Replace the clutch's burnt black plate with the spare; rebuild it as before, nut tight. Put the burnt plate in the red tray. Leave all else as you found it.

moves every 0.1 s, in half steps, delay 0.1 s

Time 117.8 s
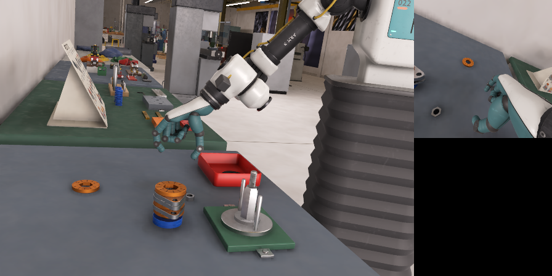C515 R495568462497599486401499514041t515508619i515584616m506544575r490540566l478539559e542528545

R398500454492508503500t500504500i501495499m500500498r500500499l501501499
R398502454492508503500t500501498i500499500m500499500r499500500l501500500
R400506454492510503500t500499498i500502500
R402512455490512502500m500500501r500500501l500500501
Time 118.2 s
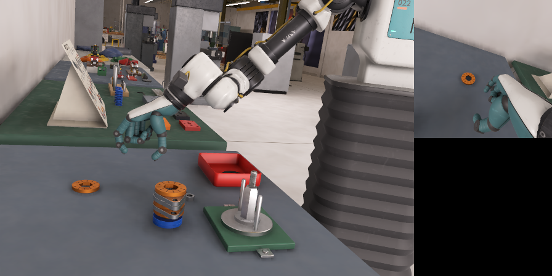C515 R472569452495598481402499521037t516511616i515582616m506543574r490540566l479539559e537527527

R405518457489514504500t500499498
R418524463489514506500
R439528470489514504500
R464532482489512504500
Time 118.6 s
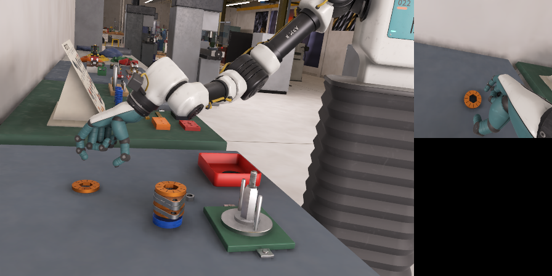C515 R456573445492597476404500529039t516510614i515584616m506544574r490540566l479539560e537525514

R484530491490510502500t499500500
R499520497495506502500
R503506499
hold
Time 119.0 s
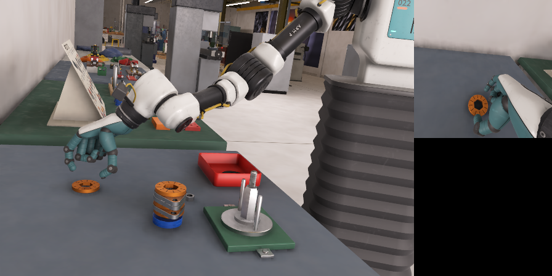C515 R452578442490595471406501535039t515510614i515584616m506544575r490540566l479539560e539524505

R504498502
hold
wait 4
R503496503
R502494505
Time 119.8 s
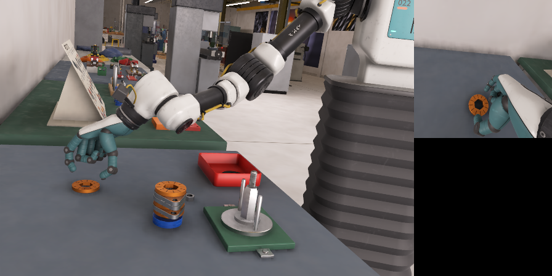C515 R452578443490595471406500535039t515510614i515584616m506544575r490540566l479539560e539524505

R502494505
hold
hold
R502510501
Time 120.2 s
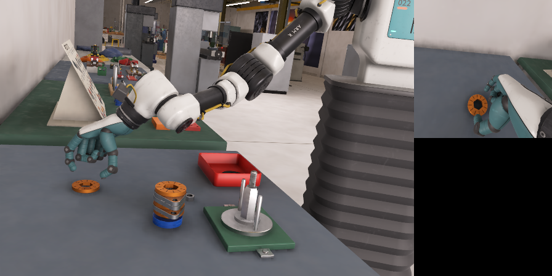C515 R452578443490595471406500535039t515510614i515584616m506544575r490540566l479539560e539524506

R502524501
R502534501
R502528501499502502500
R503522499
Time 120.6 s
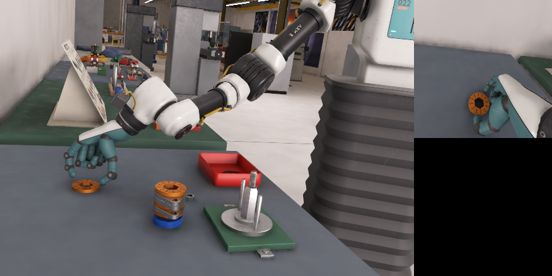C515 R452583443490595471406501535039t515510614i515584616m506544575r490540566l479539560e540524503

R504518500
hold
Rt501503497i501495493
R503510503t501505494
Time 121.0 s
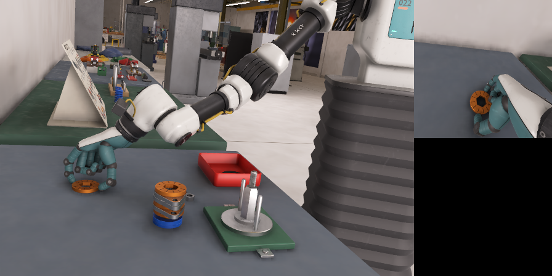C515 R452585443489595470406500535038t515511613i515584615m506544575r490540566l479539560e541524501

Rt500505494i500495493
R501504503502500501500t498500501i499500501
Rt499509502i501489500m500500498r500500498l500500498
Rt501520499i503478495m500500497r500500497
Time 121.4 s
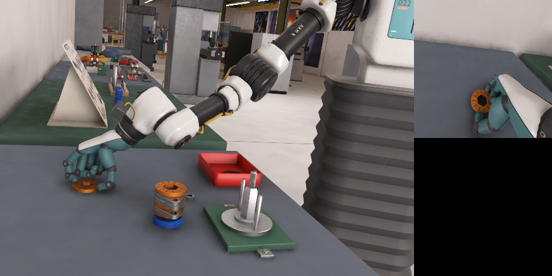C515 R452587443489595471406500535033t516514608i515581609m506544575r490540566l479539560e541524500

Rt503530494i505472489m500500497l501500497
Rt502529493m500500497r500500497
Rt501526493i504476490m500500497r500500497l501501497
Rt501526492i504475489m500500497r500500497
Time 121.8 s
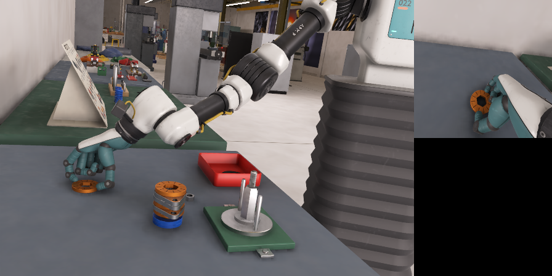C515 R452586443489595471406500535030t516516611i516578610m506544571r490540563l479539557e541524500

Rt502527492m500500497r500500497l500500498
R505504502t502528492i505474489m500500497r500500497l500500498
hold
Rm500500497r500501497l500501498
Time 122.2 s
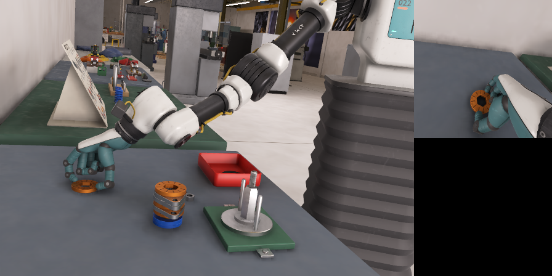C515 R452586443489595471406500535030t517516610i516578610m506544567r490540559l479540554e541524500

R505500502
R505494502
R504488502i503473488m500501498r499501499l500501499
R504480502
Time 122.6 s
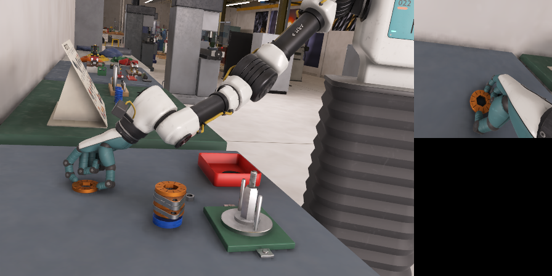C515 R452586443489595471406500535030t516516610i516578610m506544564r490541557l478541552e541524501

R502476501
R503472503i505474488r500502499
R502476501
R504484502
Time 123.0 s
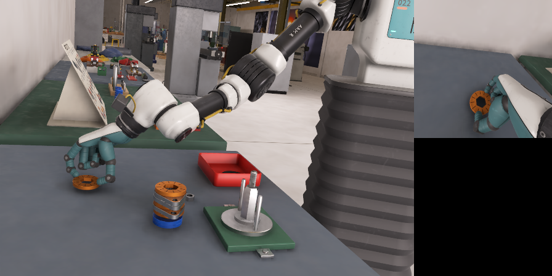C515 R452582443489595471406500535031t516515611i516577610m506545563r490542556l478542551e540524503

hold
hold
Rt502529490
R502492501
R501472503500498500500
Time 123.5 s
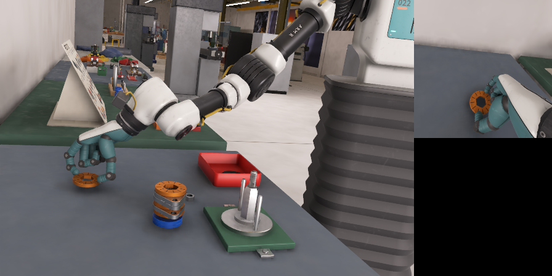C515 R452582443489595471406500535031t516515611i516577610m506545563r490543556l478542551e540524504

R502446501500494500500
R505414502500486500500
R512392499498476499500
R524382496499466497500
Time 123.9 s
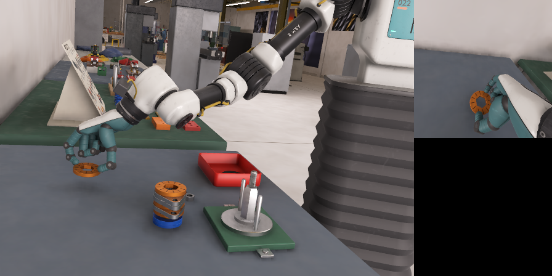C515 R452574443491595471405500531031t515515612i516577610m506545563r490543556l478542551e537524508

R539390487499460497500
R557418480499458497500
R574448472499458497500
R595474464500460496500
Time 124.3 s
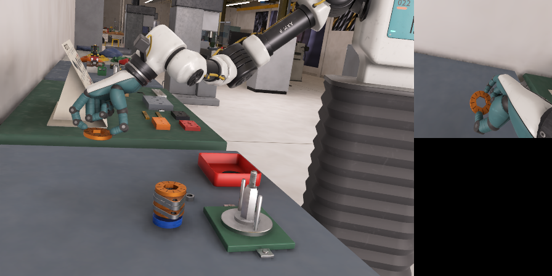C515 R460553440500595469400501504031t515515612i516577610m506545563r490543556l478542551e529518524

R610486460500462496500
R618496457497464497500t504529489i504475489
R619496455497464497500
R617498456499464497500
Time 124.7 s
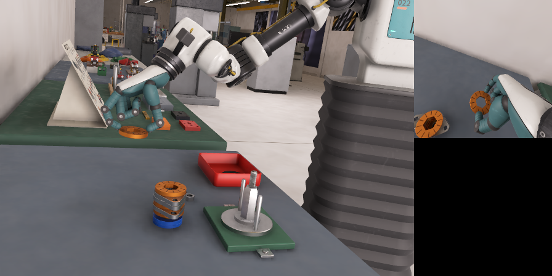C515 R481551432509595469402503480031t516516611i516577610m506545563r490543556l478542551e533522527

R615496456499466497500
R617496455499466497500
R617496455499466497500
R619498455499466497500
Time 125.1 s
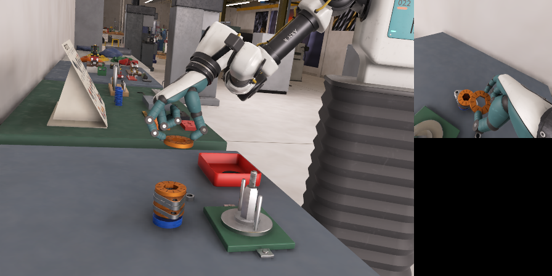C515 R501551425517594471408504460031t517516612i516577610m506545563r490543556l478542551e540529523

R617498456499466497500
R610506460499466497500
R595514466499468497500
R568526476499472497500
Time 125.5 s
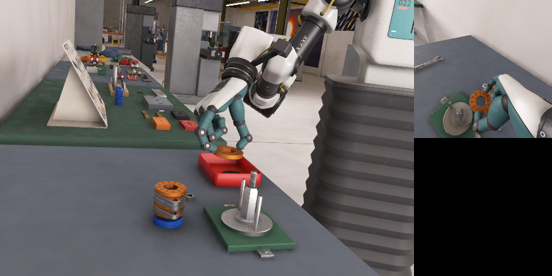C515 R525552416525594476421505439031t517516612i516577610m506545563r490543556l478542551e558539513

R540532485499476497500
R518538495
R507538499
R504524502
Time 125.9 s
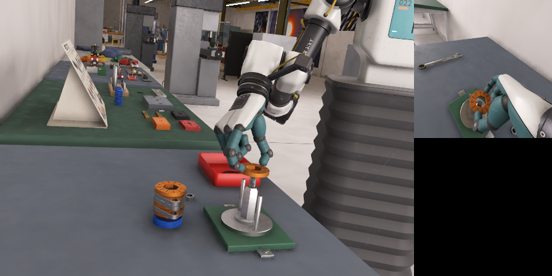C515 R533558413529593479430506429031t517516612i516577610m506545563r490543556l478542551e561540512

R502508501
hold
hold
hold
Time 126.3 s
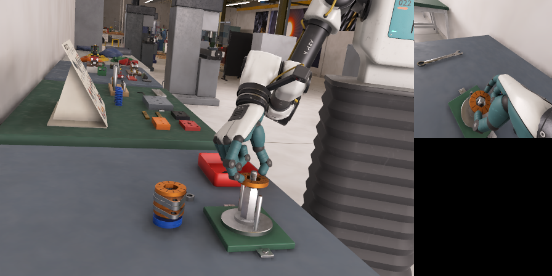C515 R533562413529593479430506429031t517516612i516577610m506545563r490543556l478542551e562541513

R501498503500498500500
R501500503500494500500
R501502503
R502504501500496500500
R502508501
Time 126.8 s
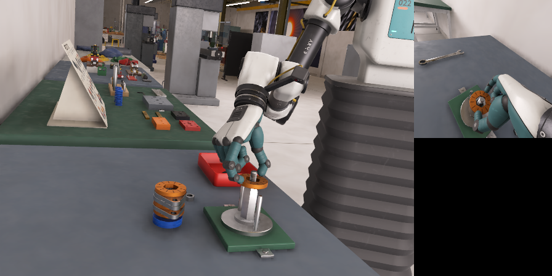C515 R533562413530593480432506427031t517516612i516577610m506545563r490543556l478542551e561540514

R502510501
R504510502
R504510502t500528489
R502510501
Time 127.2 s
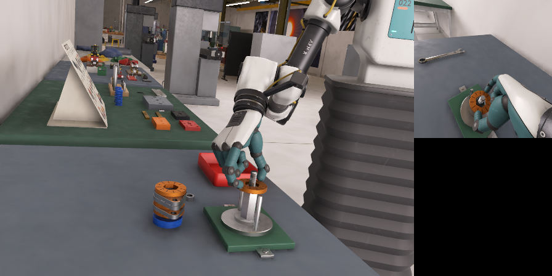C515 R533565413530593480432506427031t517516612i516577610m506545563r490543556l478542551e562541514

R502508501
R502508501
R502510501
R502510501
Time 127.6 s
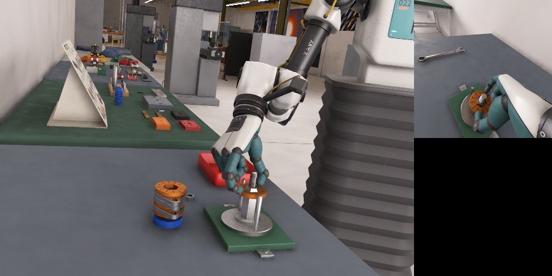C515 R533568413530593480432506427031t517516611i516577610m506545563r490543556l478542551e563541515

R502510501
R502508501
R502508501
R502508501
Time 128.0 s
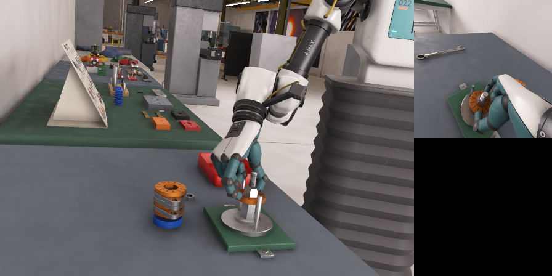C515 R533570413530593480432506427031t517516611i516577610m506545563r490543556l478542551e563542515

R502510501
R502510501
R502508501
R502508501
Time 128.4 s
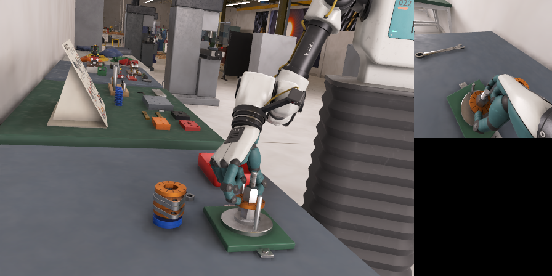C515 R533573413530593480432506427031t516515611i516577610m506545563r490543556l478542551e564542515

R502508501
R502510501
R502510501
R502510501
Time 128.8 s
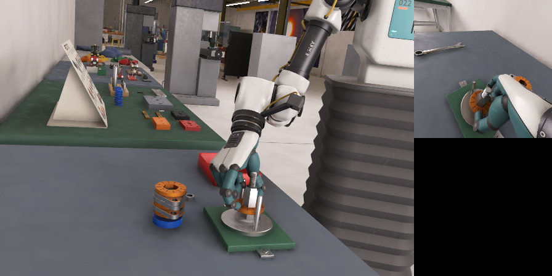C515 R533575413530593480432506427031t516516611i516577610m506545563r490543556l478542551e565542515

R502508501
R502508501
R502508501
R502508501
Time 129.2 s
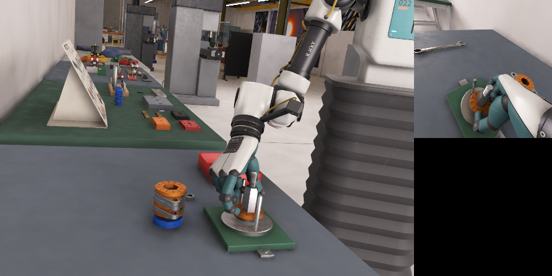C515 R533577413530593480432506427031t516516611i516577610m506545563r490543556l478542551e565542515

R502504501
hold
hold
R502500501t500517495i502485495
Rt500502500i500498500
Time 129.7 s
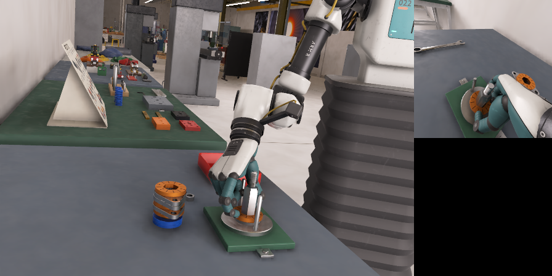C515 R533578413530593480432506427031t516515611i516577610m506545563r490543556l478542551e566542515

Rt500499502i500502503
Rt500498504i500502504
Rt499498504i500502504
hold
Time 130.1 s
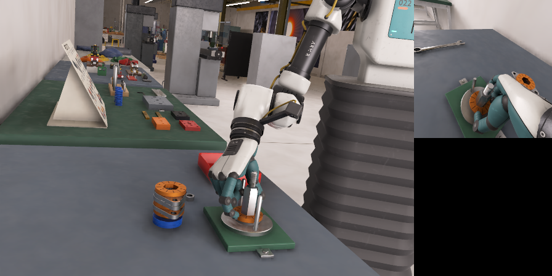C515 R533578413530593480432506427034t517514614i516580613m506545563r490543556l478542551e566542515

R502492501t498500502i500500502
R502478501t498500502
R502454501t498500502
R503428499t501500500
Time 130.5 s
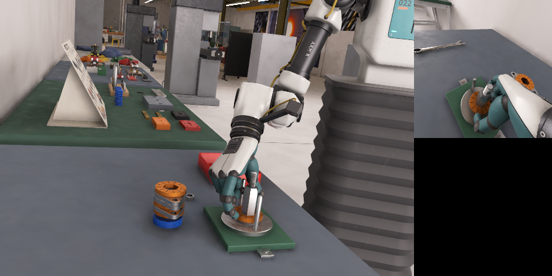C515 R533575414530593480432506427035t514512617i516580616m506545563r490543556l478542551e565542515

R503408499t502499499i500502501m500499505r500498503l500499501
R503402499t501498498i500503500m500500506r500497504l501498505
R503414499t500497499m500500506r500499505l500499504
R502438501i499502500m500500506r500499503l500499503
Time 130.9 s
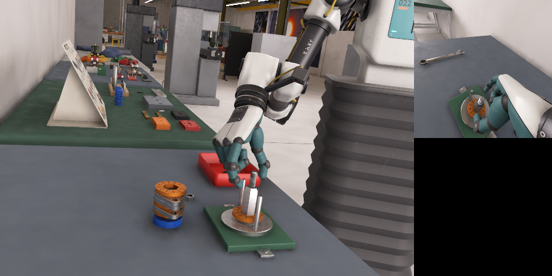C515 R533560413530593480432506427037t516511616i516582616m506544568r490541559l478540554e561541514

R502464501m500499505r500500502l500500502
Rm500499504r500500502
Rr500500502l501500502
Rr500500502
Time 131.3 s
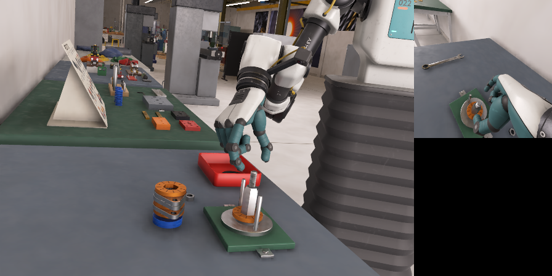C515 R533554414530593480432506427039t515510616i515584616m506543574r490541563l478540557e559539512

Rr500500502l500500502
Rr500500502
Rr500500502l500500501
hold
R503498499l501499501
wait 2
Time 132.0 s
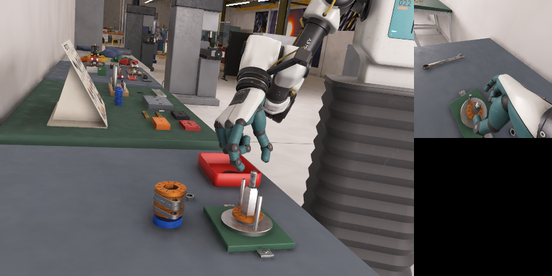C515 R533555413530593480432506426039t515509616i515584616m506543574r490541566l479539560e559539512

hold
Ri500501501m500500501
Rt500496504i502506505m500501510
Rt501489507i504514508m499511532
Rt498483507i505518506m499540547
Rt500483504i506514503m500553540
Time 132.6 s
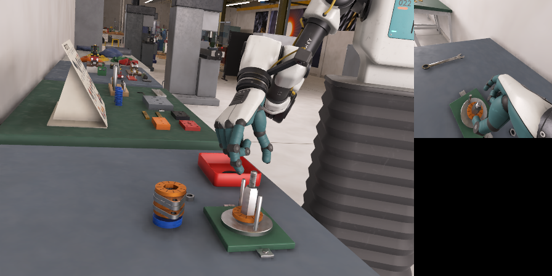C515 R533555413530593480432506426048t516505620i516591622m506544587r490541566l479539560e559539512

Rt503489501i506507501m501546519
Rt501495499i504502500m501529503
Rm501514499
hold
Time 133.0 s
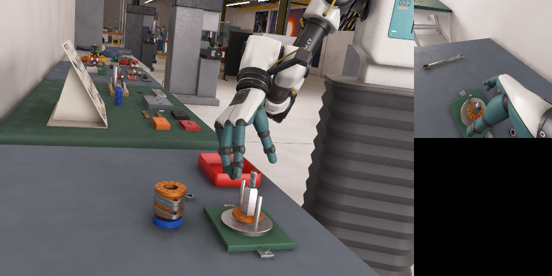C515 R533555413530593480432506426096t517488623i523605624m506599626r490541566l479539560e559539512

hold
hold
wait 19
R494484499505502504500t499506502i500497501m500497500
R480474500508504510500t499518502i500488501m500488500
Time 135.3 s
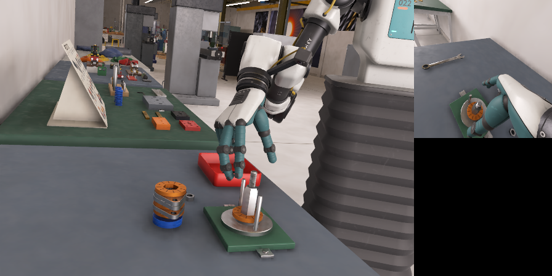C515 R533555413530593480432506427096t516488623i524604625m506606625r490541566l479539560e559539512

R452470498510504516500t500517501i500489500m500488500
R428478498510504516500i500491499m500488500
R407486497510504516500t500497499i500504499m500499500
R402496499510504516500t500512500i500493500m500490499r500500499l500501499
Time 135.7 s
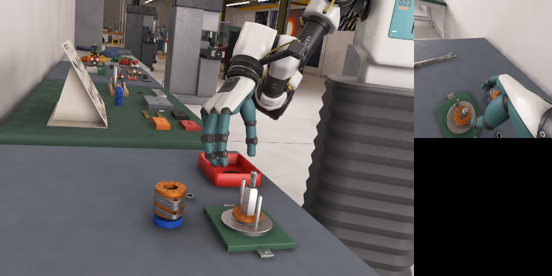C515 R522550413521597486430505429072t515505624i524591625m506592625r490541566l479539560e555536507

R402508499512504517500t500502500i500496500m500496500r500499500
R410518499511506518500t500502500
R428530498513506519500r500500501l500500501
R452540500513506519500
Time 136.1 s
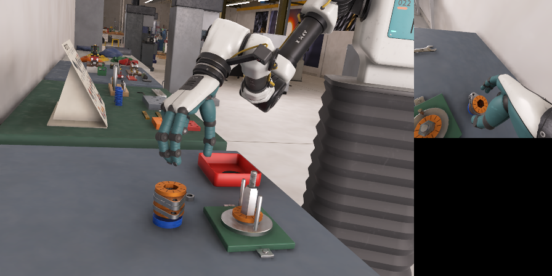C515 R501554413509599494427502432066t515507624i524588625m506588625r490540566l479540559e548530502

R476542500510504516500
R491536500508502512500
R499522502
R502510501
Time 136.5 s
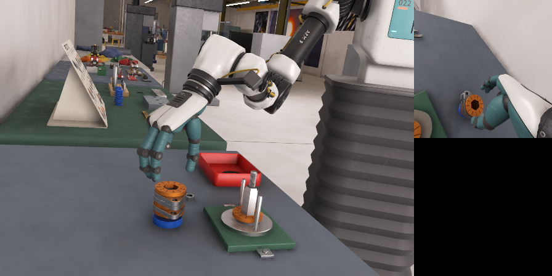C515 R497561413501600500426501433067t515506624i524588625m506588625r490540566l479539560e551531499

R502500501499500502500
hold
hold
hold
hold
